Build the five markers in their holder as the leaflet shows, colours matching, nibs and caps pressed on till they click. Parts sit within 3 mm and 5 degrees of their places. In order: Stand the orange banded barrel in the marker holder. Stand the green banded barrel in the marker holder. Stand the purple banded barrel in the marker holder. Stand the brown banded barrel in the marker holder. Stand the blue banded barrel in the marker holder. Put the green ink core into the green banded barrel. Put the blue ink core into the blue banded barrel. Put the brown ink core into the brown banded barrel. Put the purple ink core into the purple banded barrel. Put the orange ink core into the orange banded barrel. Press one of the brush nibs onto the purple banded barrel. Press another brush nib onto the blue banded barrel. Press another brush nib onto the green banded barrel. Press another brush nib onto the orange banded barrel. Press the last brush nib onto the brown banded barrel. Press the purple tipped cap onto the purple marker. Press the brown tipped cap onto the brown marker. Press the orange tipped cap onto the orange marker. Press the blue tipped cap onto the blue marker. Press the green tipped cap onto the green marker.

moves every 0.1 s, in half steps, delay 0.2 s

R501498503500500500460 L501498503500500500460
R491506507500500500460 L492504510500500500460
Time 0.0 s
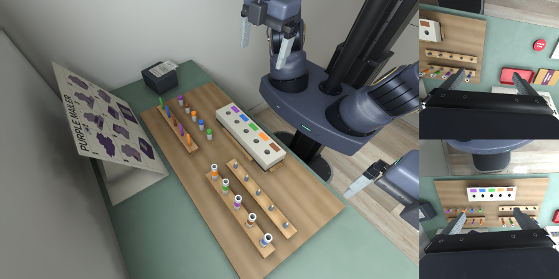C553 R530572365500600500560500420110e546518442 L568589272500600500560500420110e627524323

R473518513500500500460 L475512520500502500460
R448534522500502500500 L451522534
R429546529500502500460 L433530548500502500460
R417554533500502500460 L423536557500502500460
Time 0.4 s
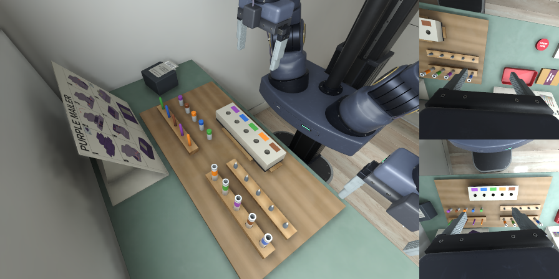C553 R527574367500600500560500420098e545518443 L565591274500600500559500419091e626524323

R416556535499502502460 L420536558500502500465
R414558536499502502464 L419536560
R416556535 L420536558499502502500
R416556535500502500500 L420538558
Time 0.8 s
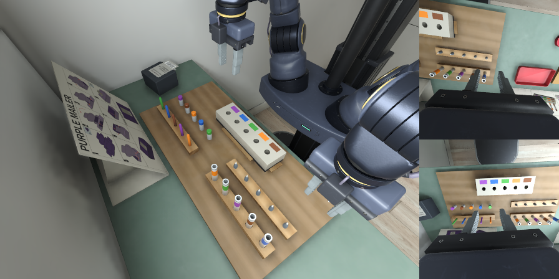C553 R509586373500600500559500419040e542519444 L548599285501600500558500419034e618526322

R417556533 L421538556
R415556532 L420538558500502500500
R417556533499502502500 L421536556
R416556535 L420538558499502502500
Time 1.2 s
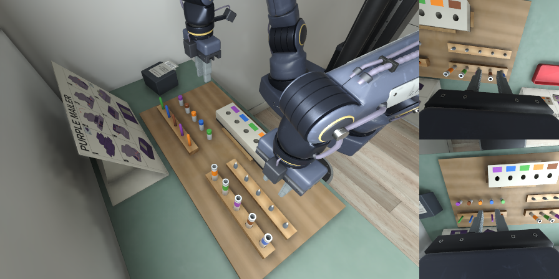C553 R491598380501600500558500418026e537521442 L531607297500600500558500418034e605529322

R415556534499502502500 L420538558499502502500
R415556532500502500500 L420538558
R418556531 L423536555500502500500
R417556533499502502500 L432532550502504501500
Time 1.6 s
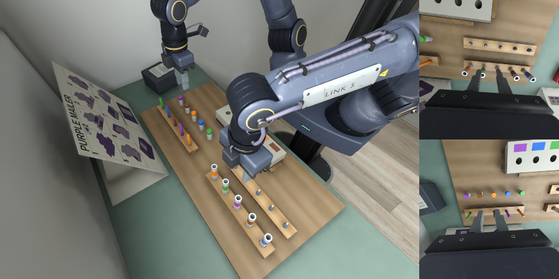C553 R473610387500600500557500418026e528526439 L514615309500600500556499417034e590535324

R415556532499502502500 L447526539
R429548529 L471514523
R448536522499502502500 L490504509499500502500
R469520513
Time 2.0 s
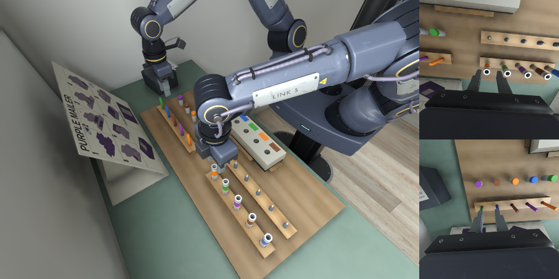C553 R455623394501600500556500417026e517534435 L501622318501600500555500417034e577544328

R487508505
hold
hold
hold
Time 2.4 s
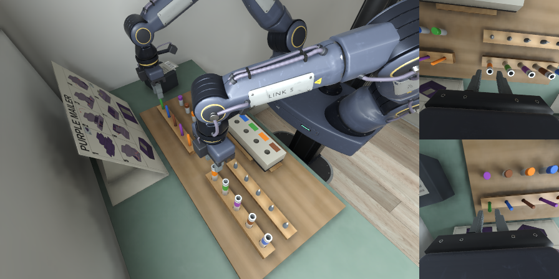C553 R449627396500600499555500417026e512539434 L500622319500600500555500417034e576544329

hold
R504496500
R505494498 L504498500
hold
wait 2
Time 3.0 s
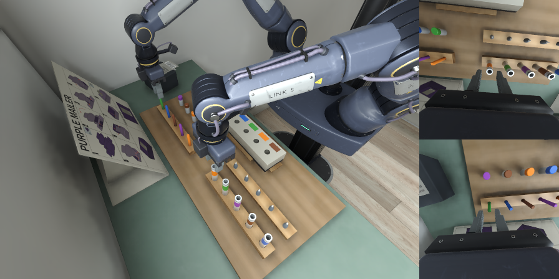C553 R449626396500600500555500417026e512538434 L500622319500600500555500417034e576544329

L503508499
L503520499
L503534497
L503540499
L503534499
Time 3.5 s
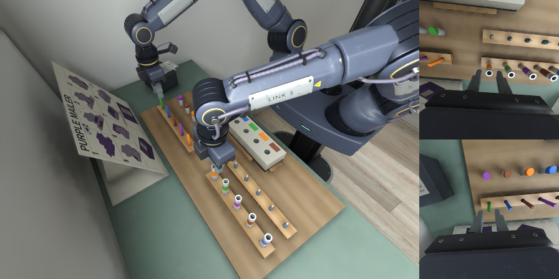C553 R449626396500600500555500417026e512538434 L500625318500600500555500416034e576545328

L502518501
R504498502 L503506499
hold
hold
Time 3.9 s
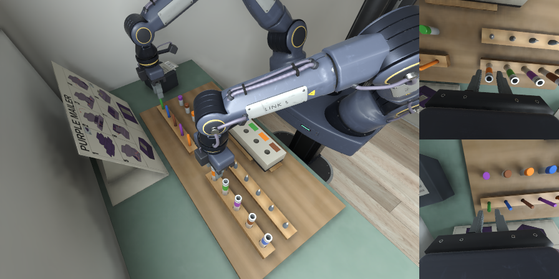C553 R449626396500600500555500417026e512538434 L500631318500600500555500416034e574547328

L502498501500500500476
hold
hold
hold
hold
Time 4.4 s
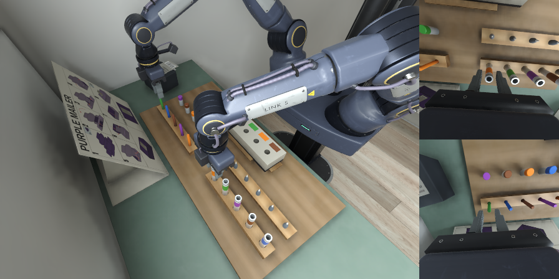C553 R449626396500600500555500417026e512538434 L500631318500600500555500417025e574547328

hold
L503494499500500500493
L503478499500502500504
L504458502499504502500
L505440504499506502500
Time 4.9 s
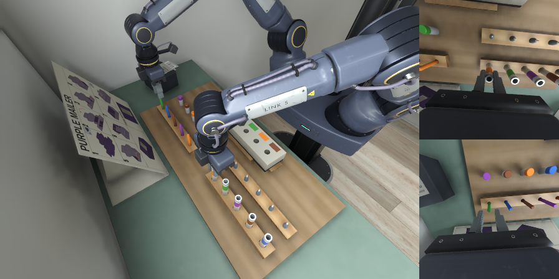C553 R449626396500600500555500417026e512538434 L500631318500600500555500417016e574547328

L511436509500506500500
L532446526500506500500
L554464546500506500500
L573476560500506500500
